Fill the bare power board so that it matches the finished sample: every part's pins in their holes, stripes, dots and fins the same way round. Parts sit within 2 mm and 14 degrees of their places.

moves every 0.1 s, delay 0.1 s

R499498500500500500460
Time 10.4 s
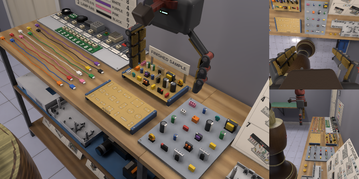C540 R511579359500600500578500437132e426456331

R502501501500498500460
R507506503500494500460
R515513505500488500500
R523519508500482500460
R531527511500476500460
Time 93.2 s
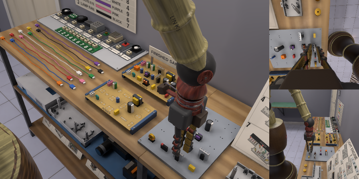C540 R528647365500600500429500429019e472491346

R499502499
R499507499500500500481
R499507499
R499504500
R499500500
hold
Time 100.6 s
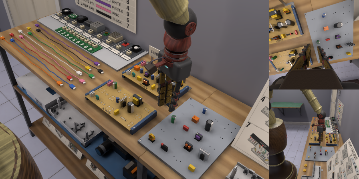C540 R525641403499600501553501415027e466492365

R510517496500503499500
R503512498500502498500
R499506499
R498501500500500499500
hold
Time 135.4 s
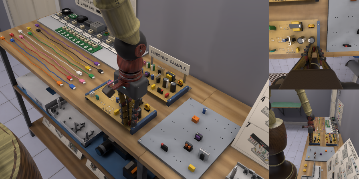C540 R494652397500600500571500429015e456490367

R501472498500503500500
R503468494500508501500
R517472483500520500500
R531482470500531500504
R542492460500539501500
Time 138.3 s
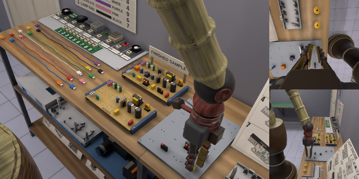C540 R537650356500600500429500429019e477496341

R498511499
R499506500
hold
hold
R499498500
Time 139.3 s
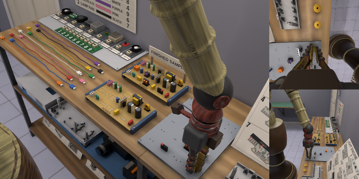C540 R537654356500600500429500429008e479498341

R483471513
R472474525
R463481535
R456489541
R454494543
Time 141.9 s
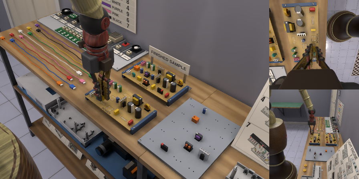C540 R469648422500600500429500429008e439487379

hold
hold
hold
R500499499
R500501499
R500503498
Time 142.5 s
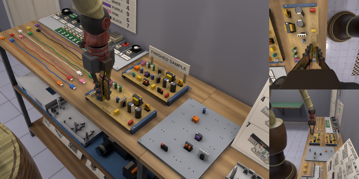C540 R469648421500600500429500429008e439487379

R500505498
R501505499
R500504499
R500503499
R500503498
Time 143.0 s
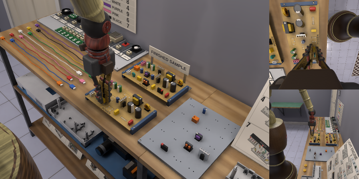C540 R469651421500600500429500429008e440489380

R500502498
R500502498
R500498499
hold
hold
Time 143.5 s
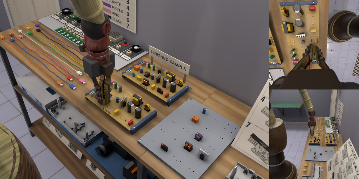C540 R469651421500600500429500429008e441490381

R500499498
hold
hold
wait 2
R499499499
R499499498
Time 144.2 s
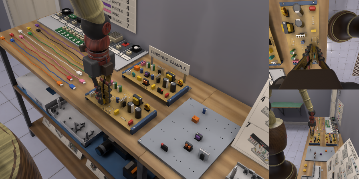C540 R469651421500600500429500429008e441490381

hold
R500499499
R501500499
hold
R500501499
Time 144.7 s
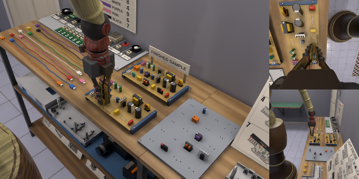C540 R469652421500600500429500429008e441490381

R500501499
R500501499
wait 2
R500499499500500500510
R500498499500500500507
hold
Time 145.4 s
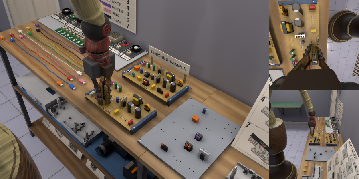C540 R469653421500600500429500429008e441491381

hold
hold
hold
hold
hold
R500491499
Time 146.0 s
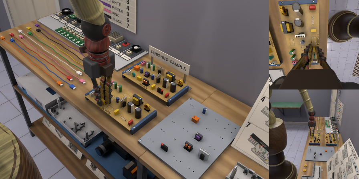C540 R469652421500600500429500429015e441490381

R502483498
R508475494
R516474487
R530479479
R541488470500500500504
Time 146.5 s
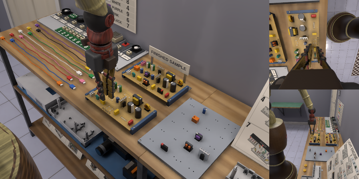C540 R474643418500600500429500429015e440485376

R550495464
R553497462
R553498462
R553498462
R553499461
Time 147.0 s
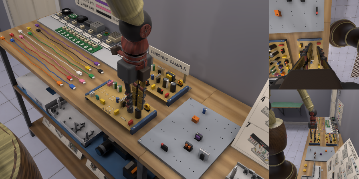C540 R499641400500600501429500429019e452484365

R553499461
R553499462
R553499463
R551499464
R548499466
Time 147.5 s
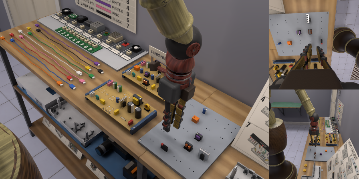C540 R526641381499600501429500429019e466489354

R542499470
R536501474
R528505480
R521508485
R511510491
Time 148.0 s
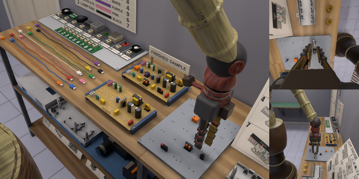C540 R545643367499600501429500429019e477495346

R505508495
R501504499
hold
hold
hold
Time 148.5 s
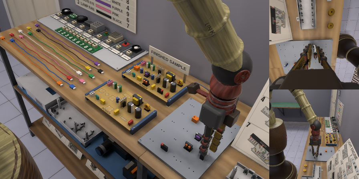C540 R547646366500600500429500429019e480499345

hold
hold
R498498500
R497498500
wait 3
R499504500
R499509500500500500481
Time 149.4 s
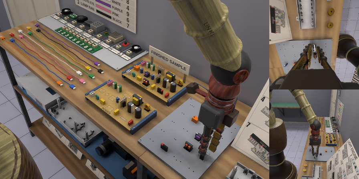C540 R547646366500600500429500429019e480499345

R498509500
R499504500
R499501500
hold
hold
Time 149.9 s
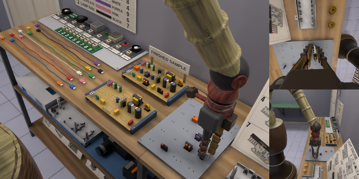C540 R547650366500600500429500429017e481501346

hold
hold
hold
R498490500
R497482501
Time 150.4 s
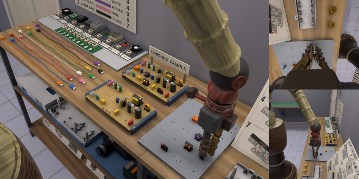C540 R547650366500600500429500429008e481501346

R494472505
R488469512
R479469524
R469473535
R462481543
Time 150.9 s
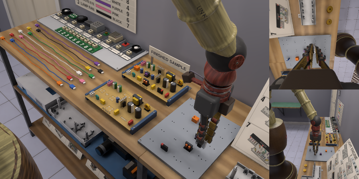C540 R543639371501600500429501429008e474492347

R458488547
R456494548
R457496548
R457498548
R457498548
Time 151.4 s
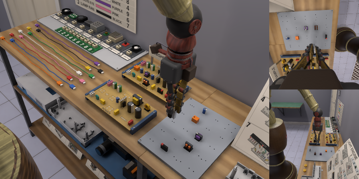C540 R523633394501600499429500429008e461486359

R456498549
R457499548
R459499546
R462500543
R467503537
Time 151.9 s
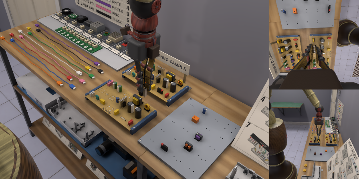C540 R501633419501600499429500429008e451485371

R474509529
R485516516
R495521505
R500519499
R501512498
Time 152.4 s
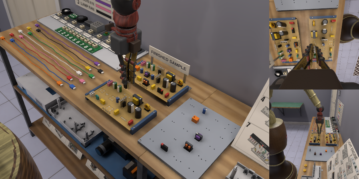C540 R490640432500600500429500429008e447490380

R501505499
hold
R500498499
hold
hold
hold
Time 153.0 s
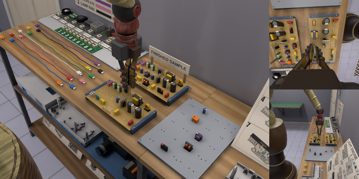C540 R491643432500600500429500429008e448492381

hold
R501499498
hold
R501498498
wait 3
R500500498
R500502498
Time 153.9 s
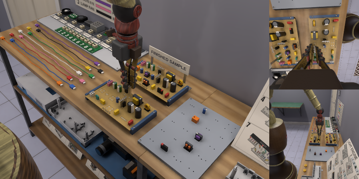C540 R491643431500600500429500429008e449492381

R500504499
R500504499
R500504499
R500504499500500500500
R500503499
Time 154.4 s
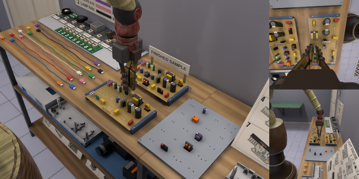C540 R491646431500600500429500429008e449493382

R500503499
R500502499
R500502498
R500501498
hold
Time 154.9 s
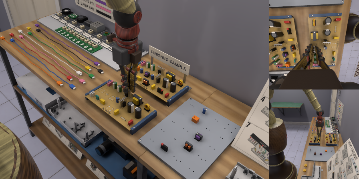C540 R491648431500600500429500429008e450495383

hold
R500499499500500500510
R500498499500500500507
hold
hold
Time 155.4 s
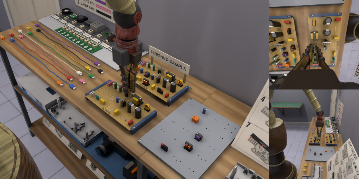C540 R491648431500600500429500429011e450495383

hold
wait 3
R500491499
R501484498
R511479496500500500500
R523482491
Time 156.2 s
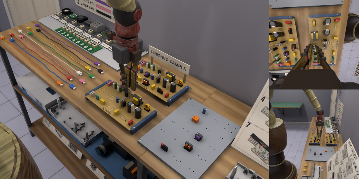C540 R491645431500600500429500429015e449493381

R540487488
R552495484500500500507
R559499482
R562499481
R562498481
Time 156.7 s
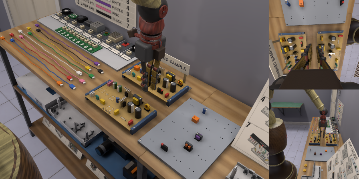C540 R512641425500600500429500429015e459494376

R562498480
R559499481
R556501483
R548505485
R540508487
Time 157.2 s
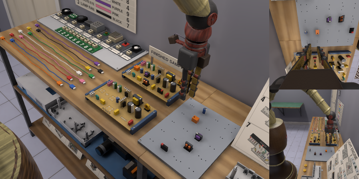C540 R542641416499600500429500429022e475504371

R529512491
R519515494
R510514497
R504510499
R500504500
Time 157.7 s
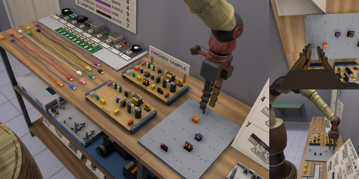C540 R557648411499600500429499429022e484515369

hold
hold
hold
R498499500
hold
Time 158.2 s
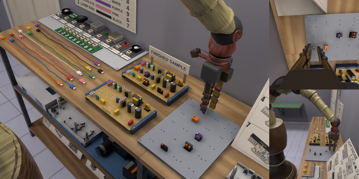C540 R557649411500600500429500429022e484516370

R497499501
R497498501
hold
hold
hold
R498503499
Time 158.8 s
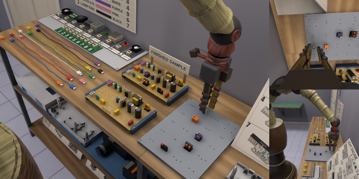C540 R557650411500600500429500429022e484516370

R498508499
R498511500
R500509500500500500478
R499505500
R499502500
